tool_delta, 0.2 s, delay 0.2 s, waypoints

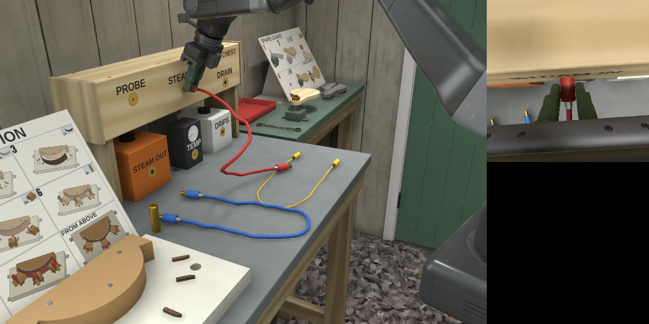R -146 254 1094, -41 89 22, 48 0 88, 20. Base. Camera 497, -1 40 92, 100 3 0

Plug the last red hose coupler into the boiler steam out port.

R498500496499500502512 B500500500
